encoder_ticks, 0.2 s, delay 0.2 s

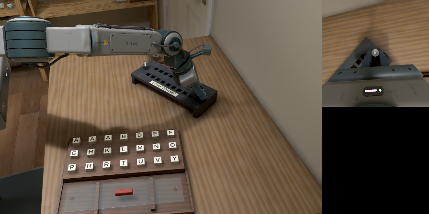R joints -135 -73 -120 67 -80 45 37, 791 -221 66, 48 -12 -87, -24 -97 0, 22. Torso joints 557. Camera 449 -896 697, 21 70 -68, 95 -31 -2
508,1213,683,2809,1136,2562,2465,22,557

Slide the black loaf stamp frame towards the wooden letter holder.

625,1277,676,2991,1101,2509,2529,13,557
